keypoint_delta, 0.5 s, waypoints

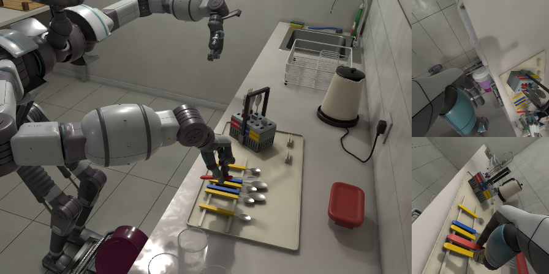R 100 704 849, 31 94 -17, 52 -1 85, 1, tips 22 43 153, 24 72 155, 9 56 79. L 73 560 1511, -17 0 -99, -1 -100 1, 29, tips 22 -34 153, 30 -82 155, 6 -83 154. Base. Camera 1699, 4 56 83, 100 -7 0

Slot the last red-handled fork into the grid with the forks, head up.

R476484640560455457557455448t501507498i501494498m500499501 L500500500500495500500504500t500500500i500501500m500500500 B500500500
